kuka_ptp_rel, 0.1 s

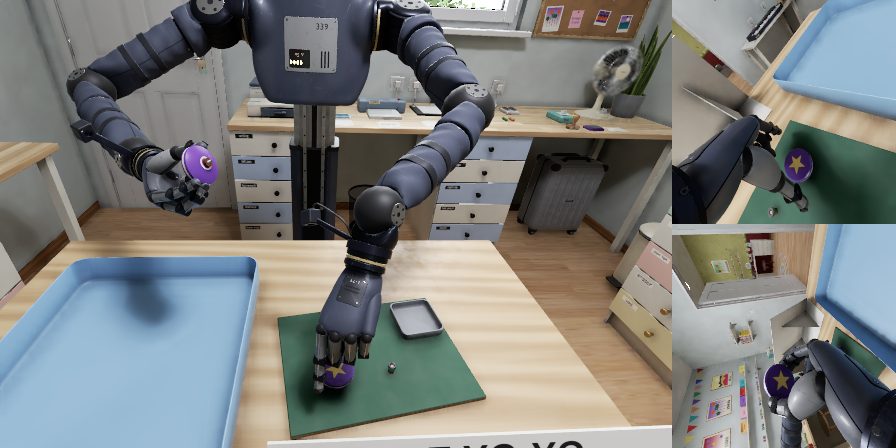R joints 38 56 -62 104 -128 -13 -34, 575 -131 306, 25 83 49, 82 8 -56, 48, tips 16 17 124, 22 82 128, 6 79 125, -10 43 56, -22 42 51. L joints 67 18 -88 58 57 -40 28, 692 73 64, 0 0 -100, -92 39 0, 70, tips 15 11 123, 16 -104 124, 6 -44 75, -10 -40 66, -21 -40 60. Torso joints 771. Base. Camera 1038 56 504, -85 2 -52, 0 100 4

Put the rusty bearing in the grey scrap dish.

R: GRIP(33.5)
L: PTP_REL {A1 0.26, A2 1.00, A3 1.08, A4 1.64, A5 2.49, A6 -0.44, A7 -1.29}
L: GRIP(51.5)
L: SET_thumb({thumb_x 0.0, thumb_y -3.0, thumb_z -0.8})
L: SET_index({index_x 0.0, index_y 2.3, index_z -0.5})
